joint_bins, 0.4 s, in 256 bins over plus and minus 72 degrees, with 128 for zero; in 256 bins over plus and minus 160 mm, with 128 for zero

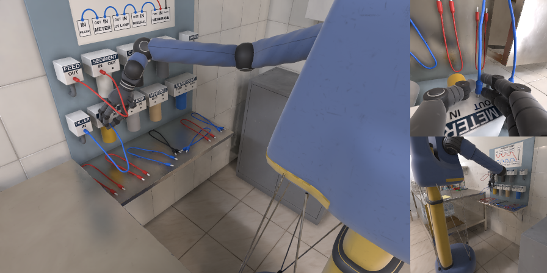R joints 63 6 -68 70 -66 -25 43, 875 265 988, 19 44 -88, -10 90 43, 7, tips 0 -16 177, 15 12 178, -15 15 178. Torso joints 895. Base. Camera -124 678 1644, 58 -58 -57, -69 -73 4

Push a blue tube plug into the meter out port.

128 128 128 127 129 128 127 0 128 128 128 128 128 128 128 128 128 128 128 128 128
